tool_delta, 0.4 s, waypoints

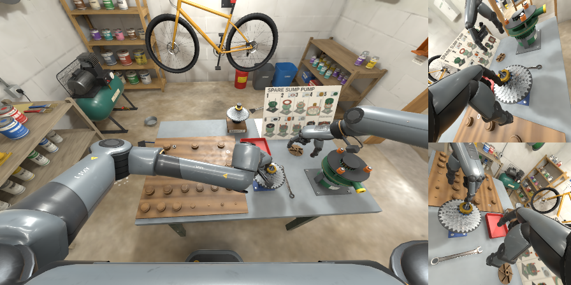R 358 498 377, 1 100 0, -80 1 61, 50, tips 16 1 124, 28 91 125, 6 44 75, -13 40 66. L 176 547 301, 0 100 0, -73 0 -68, 46, tips 17 -1 123, 27 -83 125, 6 -44 75, -13 -41 67. Base. Head 0 50. Camera 706, 0 77 64, 100 0 0

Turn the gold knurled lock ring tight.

R500499501500500500499t500501500i500500500m500500500r500500500 L506479500500500500507t500500500i501485498m500500500r500500499 B500500500 E500500
